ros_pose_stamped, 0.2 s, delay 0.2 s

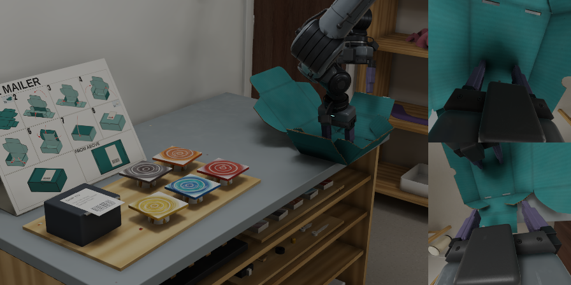R 328 -68 984, -16 25 -95, 99 2 -16, 94. L 291 66 858, 1 -26 -97, -100 -2 0, 60. Base. Camera -554 1672 1548, 59 -72 -36, -77 -63 1
right_pose: {position: {x: 0.3280, y: -0.0678, z: 0.9838}, orientation: {x: -0.698, y: -0.700, z: -0.033, w: 0.148}}
right_gripper: {position: 0.0937}
left_pose: {position: {x: 0.2911, y: 0.0659, z: 0.8578}, orientation: {x: 0.708, y: -0.694, z: 0.093, w: 0.091}}
left_gripper: {position: 0.0597}
base: {forward: 0.0000, left: 0.0000, turn_left: 0.000}

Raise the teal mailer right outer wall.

right_pose: {position: {x: 0.3396, y: -0.0691, z: 0.9309}, orientation: {x: -0.694, y: -0.703, z: -0.036, w: 0.148}}
left_pose: {position: {x: 0.2889, y: 0.0671, z: 0.8508}, orientation: {x: 0.708, y: -0.694, z: 0.092, w: 0.092}}
base: {forward: 0.0001, left: 0.0000, turn_left: 0.000}
